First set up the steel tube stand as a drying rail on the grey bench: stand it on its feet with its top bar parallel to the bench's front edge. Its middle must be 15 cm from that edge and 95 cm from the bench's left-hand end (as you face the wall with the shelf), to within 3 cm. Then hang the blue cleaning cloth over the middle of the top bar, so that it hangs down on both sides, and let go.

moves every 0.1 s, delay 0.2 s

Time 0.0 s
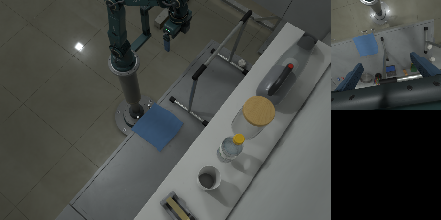C569 R509741416500600500562500578110

hold
R503501501499498498500
R507503503497494495500
R512505505495490491500
R515505507493487489500
R516506507492486489500
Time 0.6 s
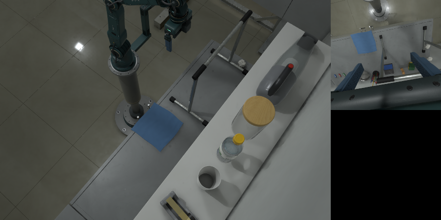C569 R510742416503600498559500580110

R516506508492485489500
R516506508493486488500
R517505509492486488500
R517505508492486488500
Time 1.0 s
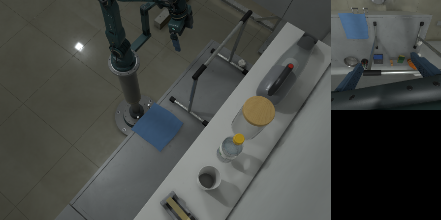C569 R517744419522597489540501592110

R517505508491486489500
R518506509490486490500
R518506508489486491500
R518506507487486494500
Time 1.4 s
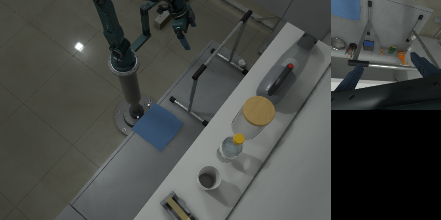C569 R524747423540590484521508597110

R519506506486487496500
R520506505485488499500
R520507504485488501500
R519507504485489504500
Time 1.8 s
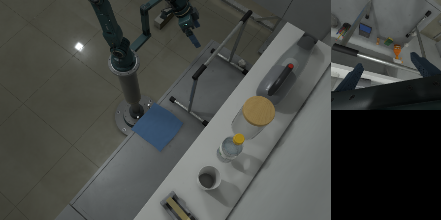C569 R531749425550584478505522597110

R519507503484490505500
R519506503484490506500
R518506502484490507500
R517506502484491508500
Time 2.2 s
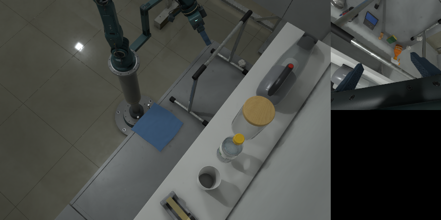C569 R540752427551579466487546588110

R517506502484491508500
R517506502484491508500
R518505502484491509500
R517505503484492509500
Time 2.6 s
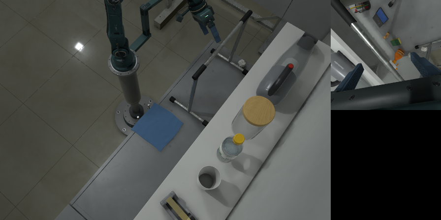C569 R548754427547576455470562573110

R517505502485492509500
R515505502486492509500
R513504502488493508500
R509503502492496505500
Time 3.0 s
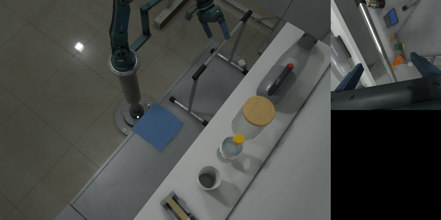C569 R555757428543571444453571553110

R504501500
R501500500499500501500
hold
hold
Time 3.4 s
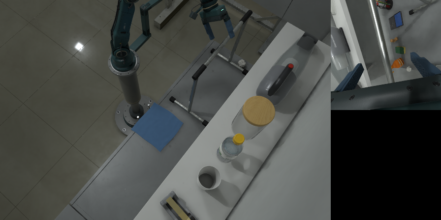C569 R558757429542568440446572544110

R501503497500500499460
R504507494500500499460
R507512489500500500460
R510517485
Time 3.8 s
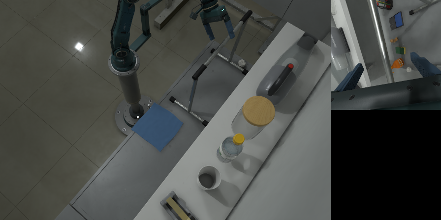C569 R558758428542568439446572544110

R512520482500500500467
R511519483
R509515487
R506510492
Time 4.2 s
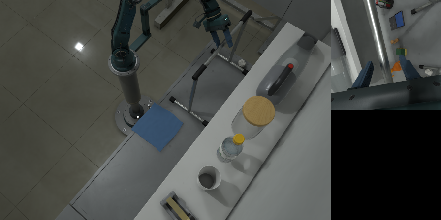C569 R562765422542568439446572543060

R503504496
hold
hold
R500500500500500500460
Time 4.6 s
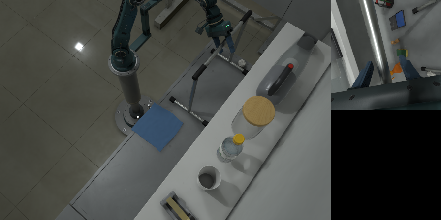C569 R564769419542568439446572543060

R500500500501500500460
R500500500501500500460
R500500500500500500460
R500500500500500500472
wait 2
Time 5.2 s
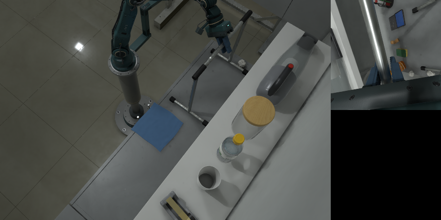C569 R564769419542568440446572544020

R499501501500500500500
R499498500
R498492499
R498486499
R498481498
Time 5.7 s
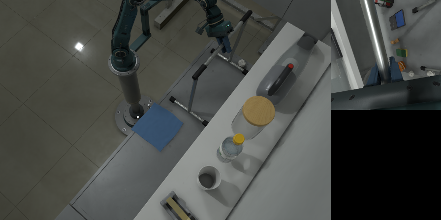C569 R564769419542568440446572544019

R499484499
R499488500
hold
hold
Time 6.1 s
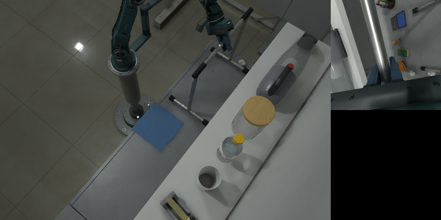C569 R564764418542568440446572544019

hold
R496496497
R493495494
R489493488
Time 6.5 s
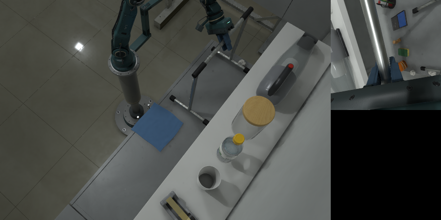C569 R564763418542568440446572544019

R485491482
R477488474
R472487467
R467487461499501501500
